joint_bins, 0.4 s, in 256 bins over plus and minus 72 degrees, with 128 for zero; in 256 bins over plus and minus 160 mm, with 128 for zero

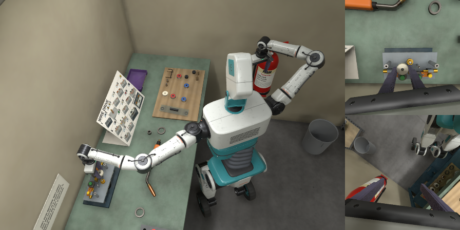R joints -16 128 24 112 -55 81 -147, 382 -336 219, 0 0 -100, 0 100 0, 128. L joints 84 109 -75 53 86 -99 13, 115 798 131, 0 0 -100, -93 36 0, 40. Torso joints 308. Base. Camera -674 512 1600, 56 -13 -82, -33 -94 -7

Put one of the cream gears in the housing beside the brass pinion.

128 128 128 128 128 128 128 255 128 128 127 128 128 128 128 60 128 128 128 128
